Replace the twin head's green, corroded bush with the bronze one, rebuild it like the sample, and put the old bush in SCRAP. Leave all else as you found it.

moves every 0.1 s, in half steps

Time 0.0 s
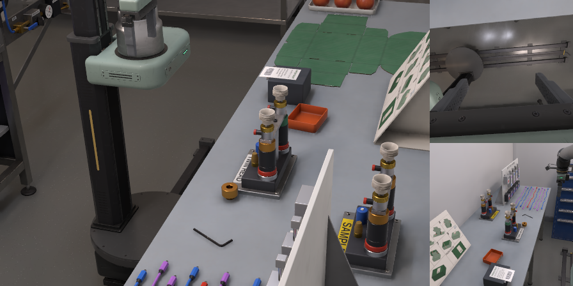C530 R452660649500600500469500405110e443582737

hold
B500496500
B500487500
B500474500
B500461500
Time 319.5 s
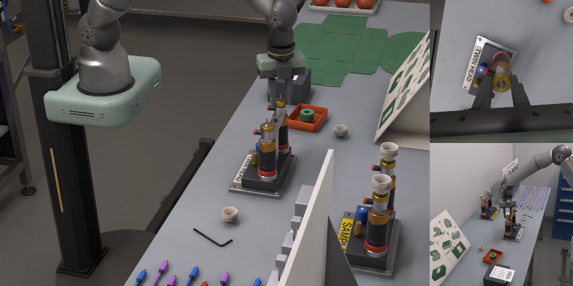C530 R535703650500600500599500516028e467595684

R500500500500550500500
R500500500500594500500
R500500500500614500500
R500500500500616500500
R500500500500616500500e518504532
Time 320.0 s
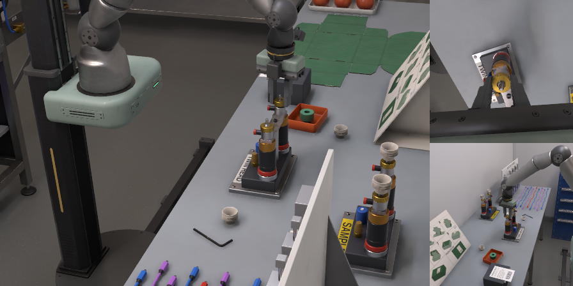C530 R535703650500600500580500440028e469596689

R500500500500618500500
R500500500500616500500
R500500500500616500500
R500500500500618500500
R500500500500618500500
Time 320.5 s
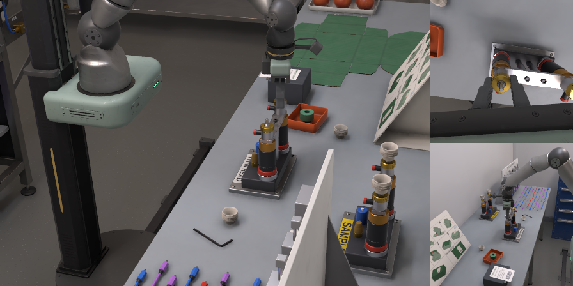C530 R535703650500600500481500402028e473597697

R500500500500616500500e522512534
R500500500500616500500
R500500500500616500500
R500500500500618500500
R500500500500618500500
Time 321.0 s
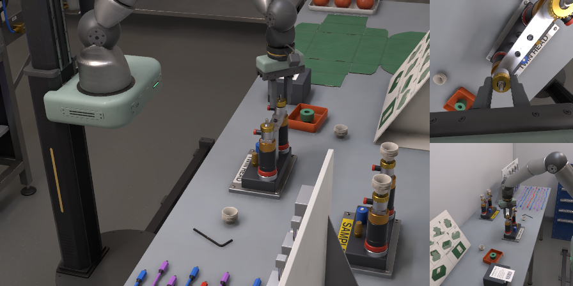C530 R535703650500600500403500474028e479600706

R500502500500616500500
R500502500500616500500e526522536
R500502500500616500500
R500502500500618500500
R500500500500616500500
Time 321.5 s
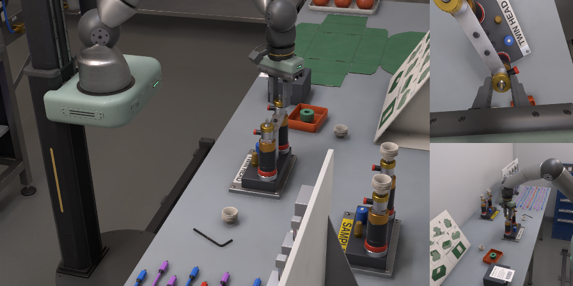C530 R535703650500600500434500575028e485606715

R500502500500616500500
R500502500500612500500e523534533
R500500500500584500500
R500500500500550500512
R500500500500524500500
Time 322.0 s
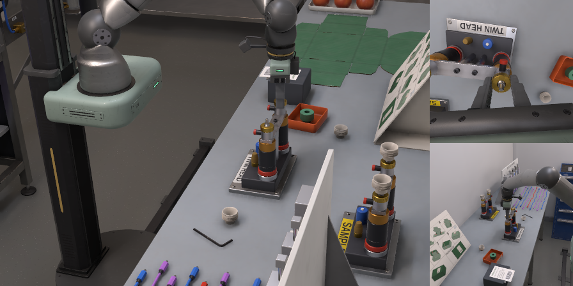C530 R535703650500600500513500599039e489612721

hold
hold
hold
hold
R500500500500450500500
R500500500500400500500
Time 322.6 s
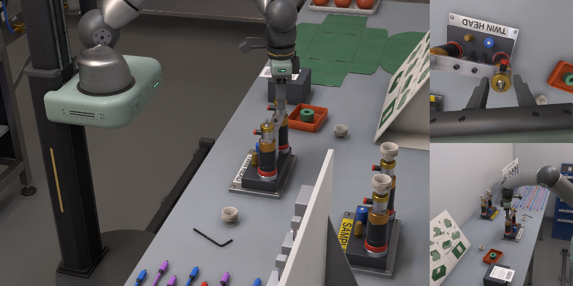C530 R535703650500600500490500600040e489611721

R500500500500384500500
R500500500500384500500e481474472
R500500500500384500500
R500500500500384500500
R500500500500382500500
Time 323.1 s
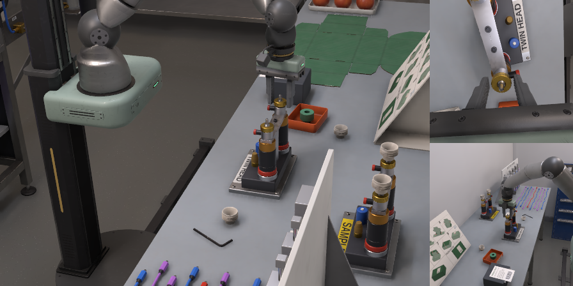C530 R535703650500600500407500536040e483604712

R500500500500382500500
R500498500500384500500
R500498500500384500500e483486472
R500500500500384500500
R500500500500384500500
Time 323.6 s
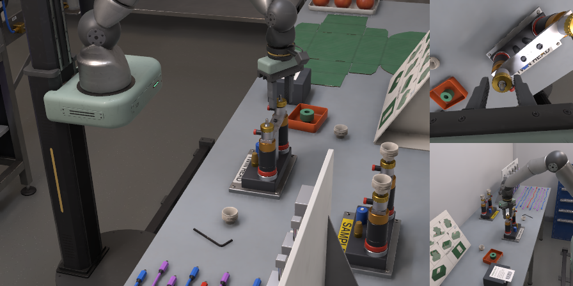C530 R535703650500600500427500432040e477599703

R499500498500384500500
R500500500500382500500
R500500500500382500500
R500500500500384500500
R500500500500384500500e488496479
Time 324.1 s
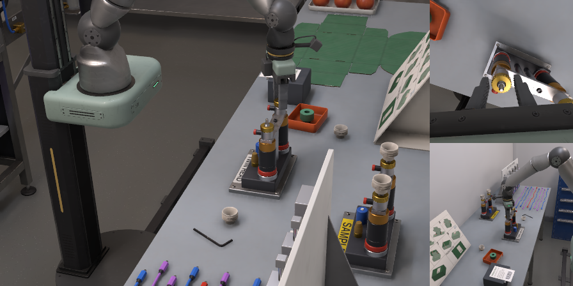C530 R535703650500600500529500404040e472596694

R500500500500384500500
R501500502500384500500
R500500500500384500500
R500500500500384500500
R500500500500388500500
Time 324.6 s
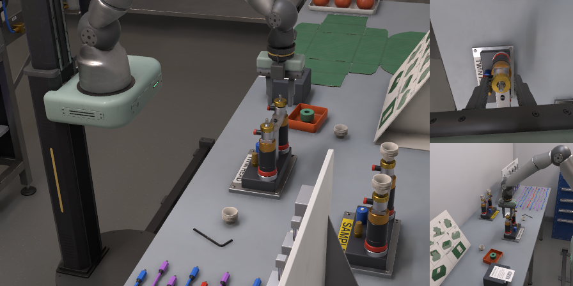C530 R535703650500600500598500483040e468596686

R499500498500416500500
R500500500500450500460
R501500502500478500500
R500500500
hold
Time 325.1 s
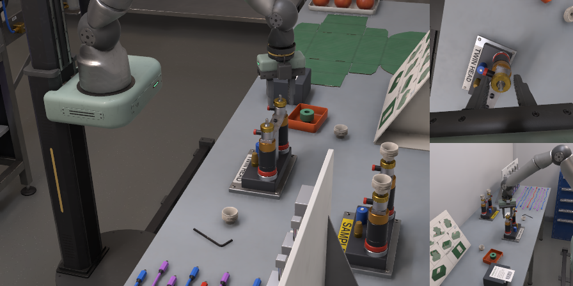C530 R535703650500600500599500516037e467595683

hold
hold
R500500500499508498500
R500500500499548498500
R500500500500592500500
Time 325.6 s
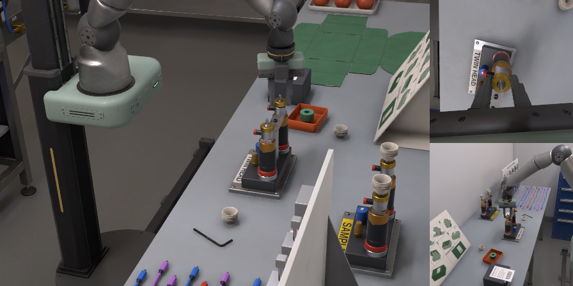C530 R535703650500600500600500491029e467595684

R501500502500614500500e516502530
R501500502500618500500
R501500502500616500500
R500500500500616500500
R500500500500616500500
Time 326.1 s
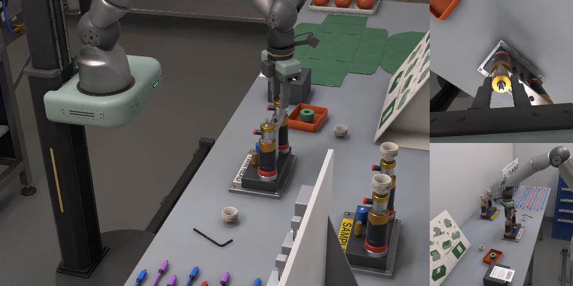C530 R535703650500600500536500407029e471596692

R500500500500616500500e519506534
R500500500500618500500
R500500500500618500500
R500500500500616500500
R500500500500616500500
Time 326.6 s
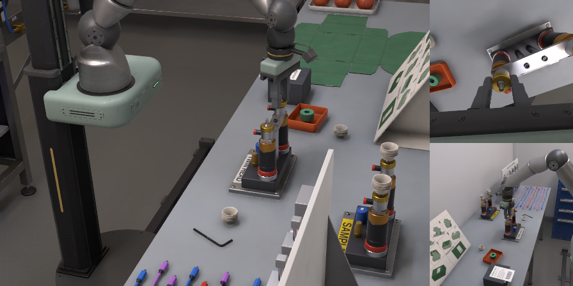C530 R535703650500600500432500427029e476598700

R500500500500616500500
R500500500500616500500e521518537
R500500500500618500500
R500500500500618500500
R500500500500616500500
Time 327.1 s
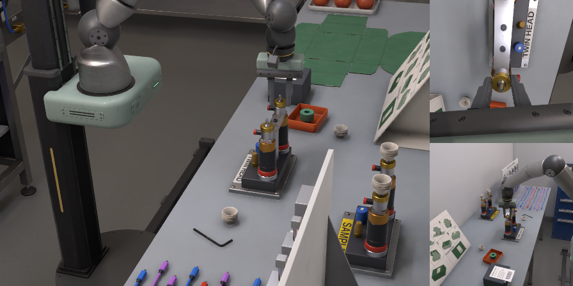C530 R535703650500600500404500529029e481602709

R500500500500616500500
R500500500500616500500
R500500500500616500500e526530536
R500500500500618500500
R500500500500612500500
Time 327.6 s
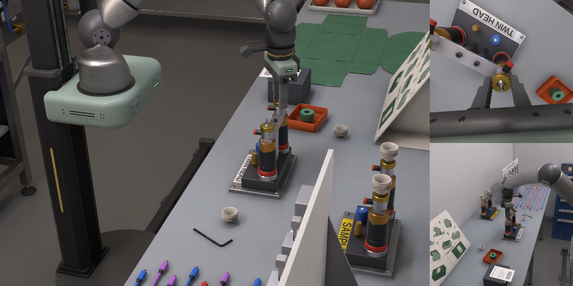C530 R535703650500600500483500598029e487609718

R500500500500582500500
R500500500500550500511
R500500500500524500500
hold
hold
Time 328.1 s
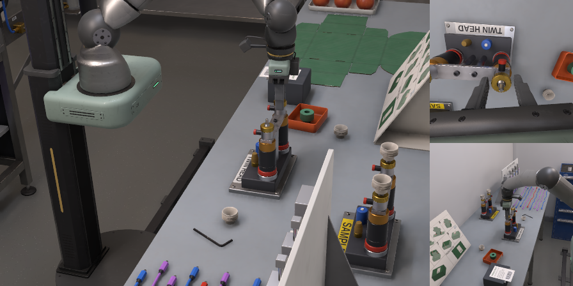C530 R535703650500600500516500599040e489612722

R500500500500450500500
R500500500500400500500e484476477
R499500498500384500500
R500500500500384500500
R500500500500384500500
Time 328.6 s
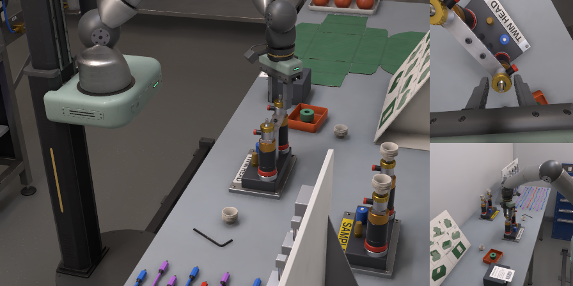C530 R535704650500600500431500573040e485607715

R500500500500382500500
R500500500500382500500
R500498500500384500500
R500500500500384500500e483486472
R500500500500384500500
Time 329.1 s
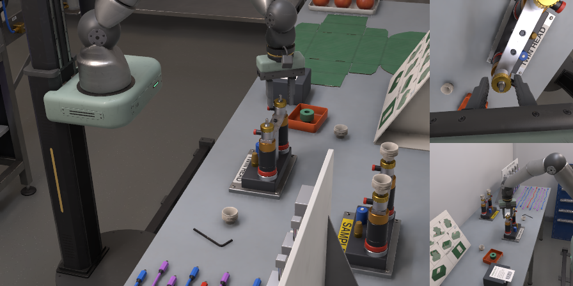C530 R535704650500600500405500470040e479601706

R501500502500384500500
R500500500500384500500
R500500500500384500500
R500500500500384500500
R500498500500384500500
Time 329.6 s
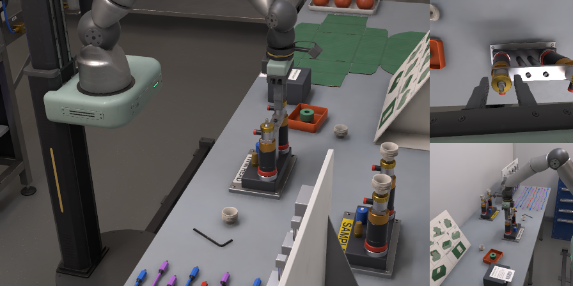C530 R535703650500600500484500401040e474597697

R500500500500382500500e487494477
R500500500500382500500
R498500501500384500500
R499500498500384500500
R500500500500388500500
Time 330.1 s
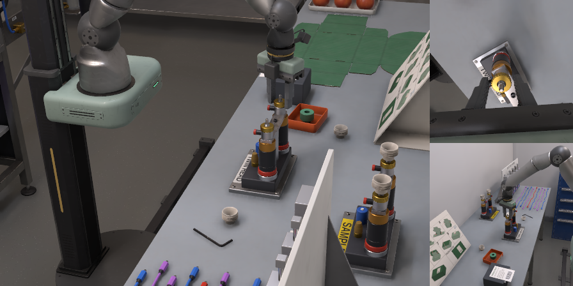C530 R535703650500600500582500442040e470596690

R501500502500418500500
R500500500500450500460
R500500500500476500500
hold
hold
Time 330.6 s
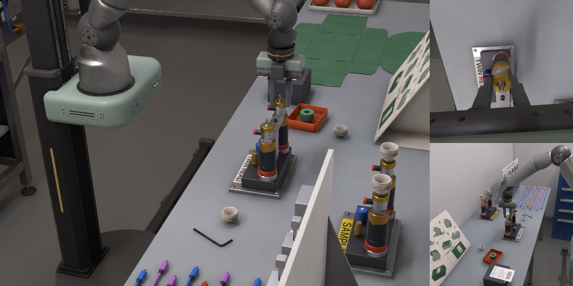C530 R535703650500600500596500473028e468596686

R500500500500510500500
R500500500500550500500
R500500500500594500500
R500500500500614500500e516504533
R500500500500616500500
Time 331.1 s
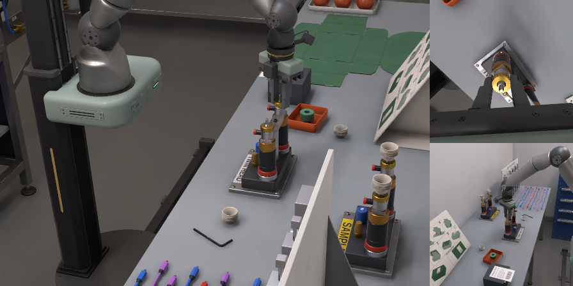C530 R535703650500600500555500417028e471596691

R500500500500616500500
R500500500500618500500
R500500500500618500500
R500500500500616500500
R500500500500616500500e520510535
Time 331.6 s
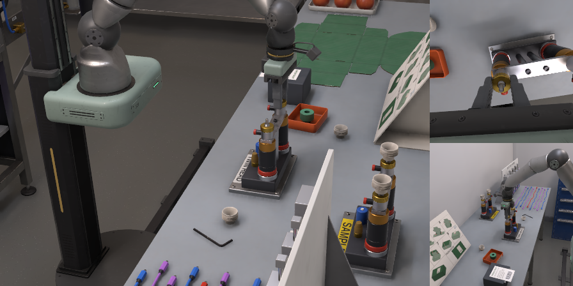C530 R535704650500600500450500413028e475598698

R500500500500616500500
R500500500500618500500
R500500500500618500500
R500500500500616500500
R500500500500616500500
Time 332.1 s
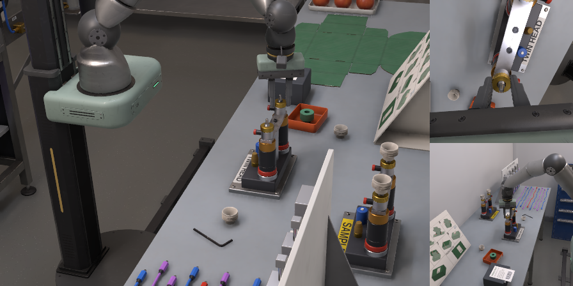C530 R535704650500600500400500507028e480601707

R500500500500616500500e524522537
R500500500500616500500
R501500502500618500500
R500500500500618500500
R500500500500620500500
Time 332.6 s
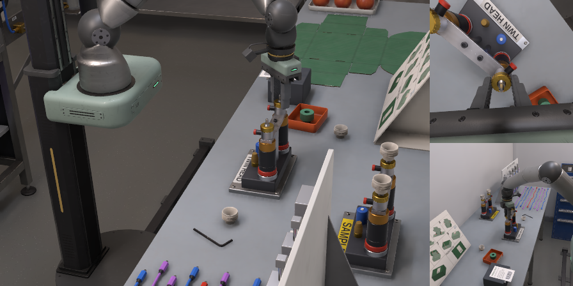C530 R535704650500600500460500592030e486607716

R500502500500616500500e523532533
R500502500500586500500
R500502500500552500515
R498502501500526500500
hold
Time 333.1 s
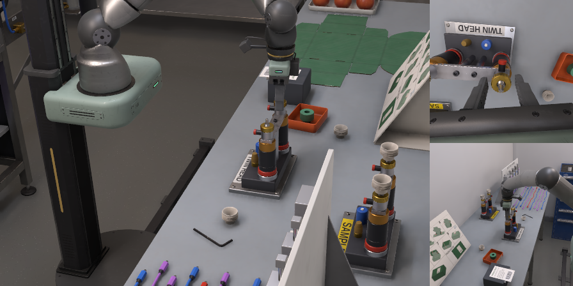C530 R535704650500600500515500599044e490613721

R500500500500502500500
hold
hold
hold
R500486500500498500500
R500470500500492500500
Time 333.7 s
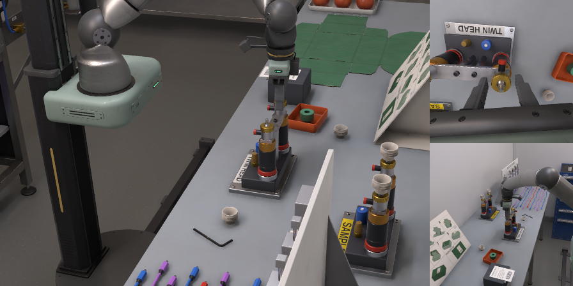C530 R535703650500600500516500599044e489612722

R500458500500480500500
R501454502500470500500
R511468507500462500500
R522488515500456500503
R537510527500438500500e504504499
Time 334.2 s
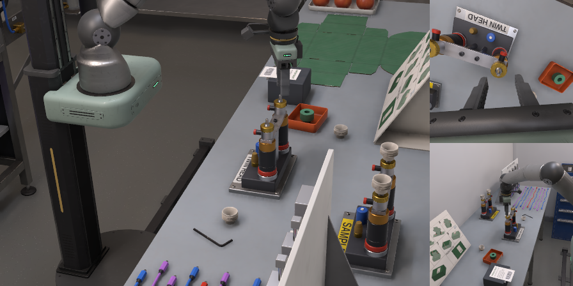C530 R538694652500600500486500599047e485607720

R548524536500418500500
R557536539500404500500
R558542541500396500504
R557544544500392500500
R557546544500392500500
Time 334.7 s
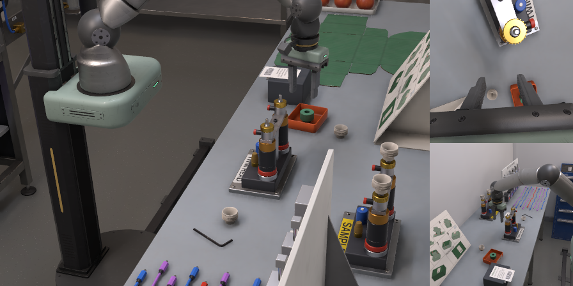C530 R552704663500600500413500549051e489611717

R557548539500394500500e523528487
R557548539502394499503e526532487
R555550541502394499500
R554552539500392500500
R554554539499392498500
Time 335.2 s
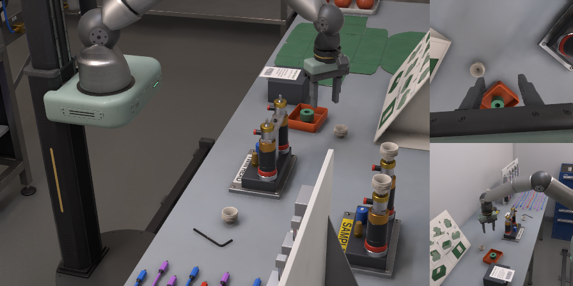C530 R568717674499600500413499451054e496620713

R553556538502396499500
R544556534502412499500
R539558527500432500500
R527546522499460498500
R515534509499484498500
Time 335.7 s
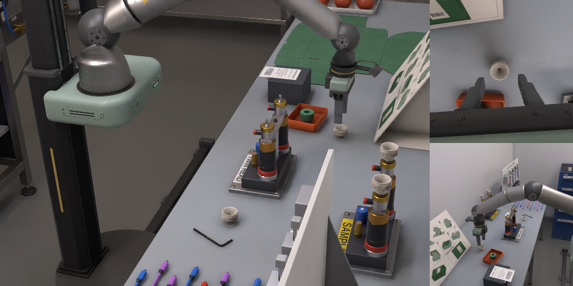C530 R579732683500600500468500405054e503632709

R505516503500496500500
R501506502
R498498501502500499500
hold
R500500500
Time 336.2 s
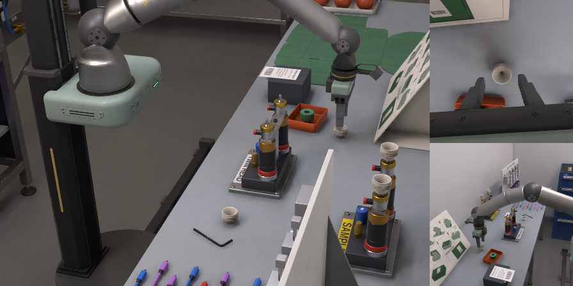C530 R580734683500600500470500405054e503634709

R500502500
R500514500
R500528500
R502540499
R499546498
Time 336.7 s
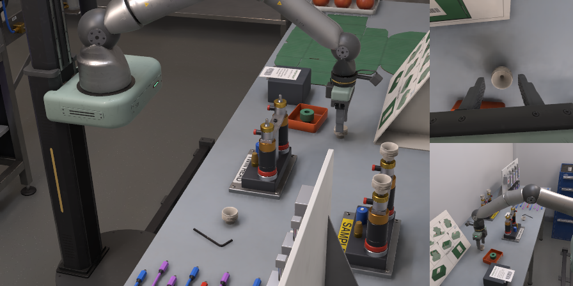C530 R580740683500600500470500405054e505637708

R499538498
R500526500
R500512500
hold
hold
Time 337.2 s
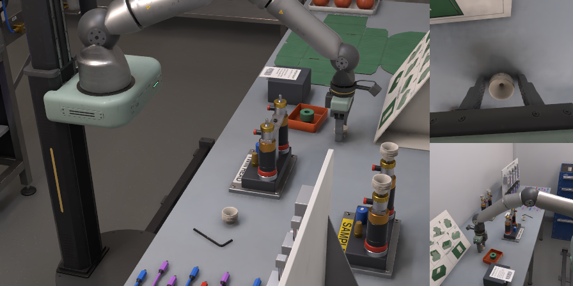C530 R580746683500600500470500405054e506640708

R500500500500500500467
hold
hold
hold
hold
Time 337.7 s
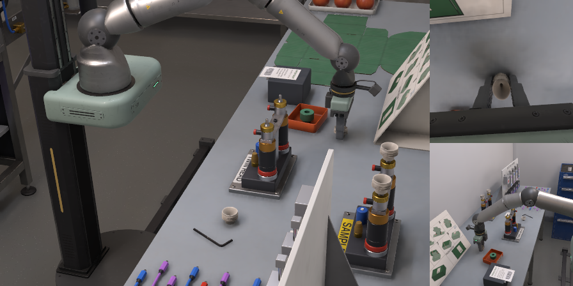C530 R580746683500600500470500405026e506640708

hold
R500486500e497494510
R496466498500500500493
R485442491500500500504
R473424478
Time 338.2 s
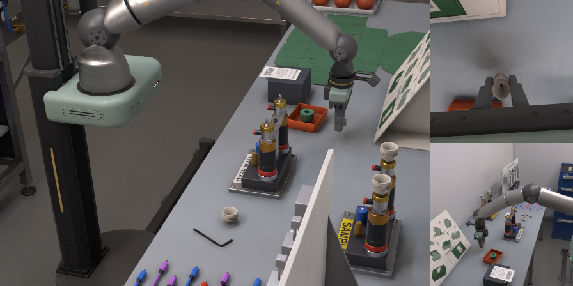C530 R578737682500600500470500405025e504635709

R460416468
R450414463
R443416461
R441418457
R440422456
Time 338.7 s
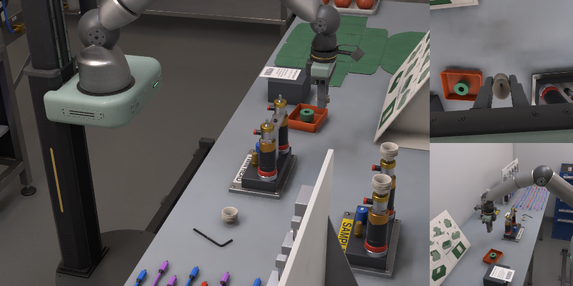C530 R563713671501600500470500405025e492614706

R438424454
R436426454
R434428452
R432434449
R432442449e451460493
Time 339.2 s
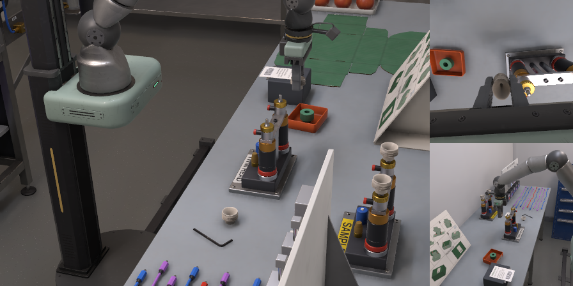C530 R545694657501600500470500405025e477599702

R438462454
R449484464
R467506475
R486518488
R498516497
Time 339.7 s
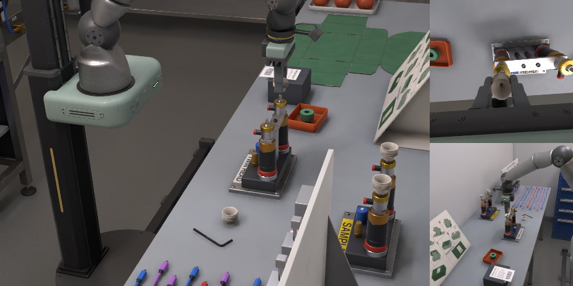C530 R535693650500600500470500405028e470594700

R500506500498500501490
R500500500500500500490
R500500500500500500490
hold
hold
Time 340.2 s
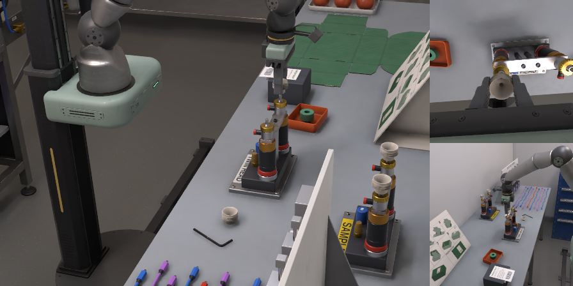C530 R535693650500600500470500405034e471594700

hold
hold
hold
R500506500
R502514499
R502520499
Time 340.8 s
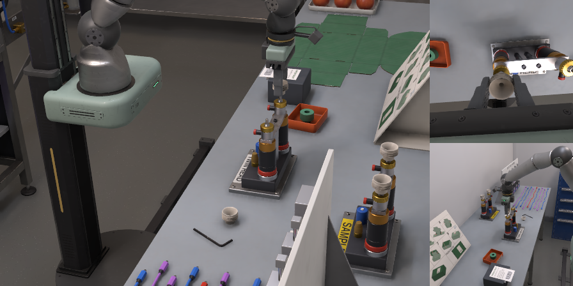C530 R535695650500600500470500405036e471595699

R500522500
R500524500
R503524500
R501522502
R503528500
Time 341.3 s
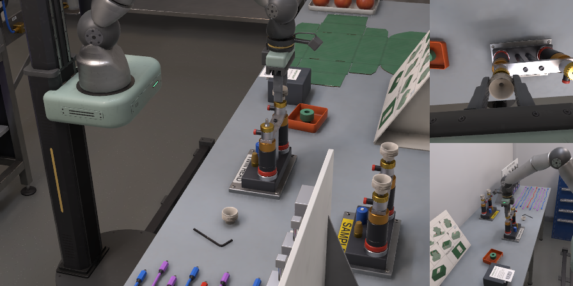C530 R535698650500600500470500405036e473596699

R503536500
R503542500
hold
hold
R503534500
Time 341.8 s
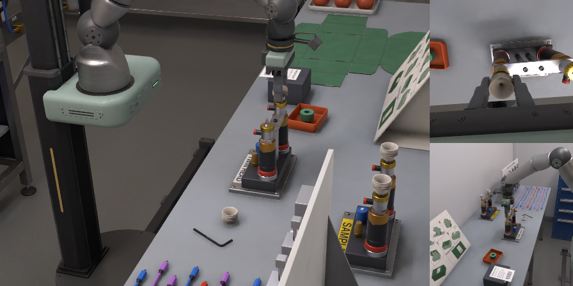C530 R535698650500600500470500405036e473596699

R503526500
R503516500
R502508499
R502502499
R502496499
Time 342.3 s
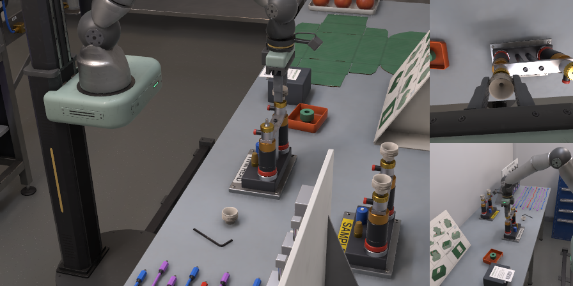C530 R535698650500600500470500405036e472596699

hold
hold
hold
R503496500500500500518
R503498500
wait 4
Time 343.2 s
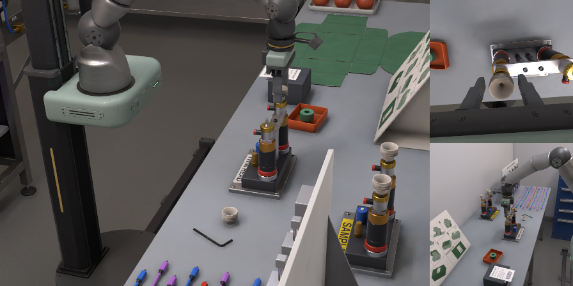C530 R535698650500600500470500405054e472596699

hold
hold
R497486500
R499468498
R499458498
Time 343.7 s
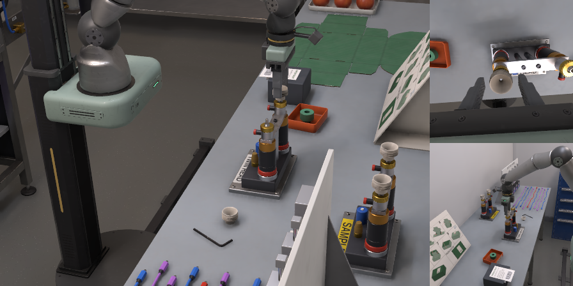C530 R535693650500600500470500405054e471595699

R497458492
R484464470
R468476444
R457490419
R450500407
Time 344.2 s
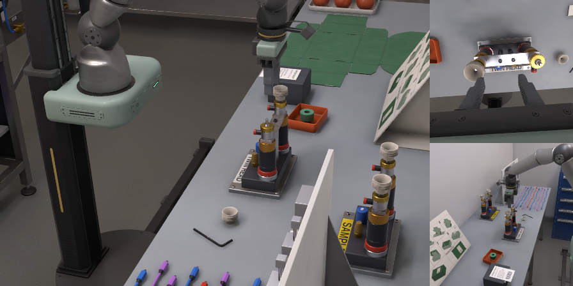C530 R528686636500600500470500405054e467593695

R449512403e503512459
R449520403e508518455
R450528407e509520450
R450536407e509524447
R453548412
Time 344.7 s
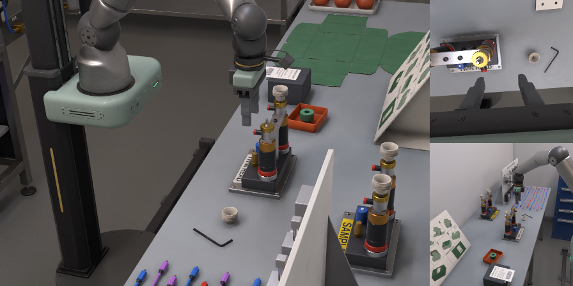C530 R514694610500600500470500405054e469598681

R456558418
R459568425
R464576432
R470588442
R475596456
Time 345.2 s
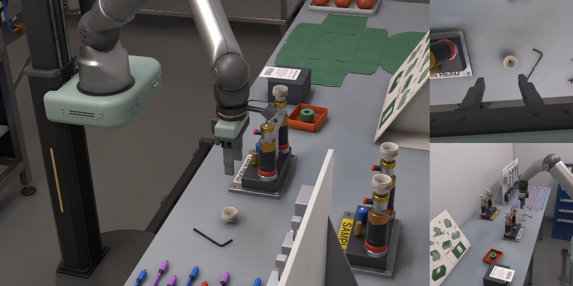C530 R504715591500600500470500405054e473609664

R482598468
R490594480
R494570489
R498544497
R500520500
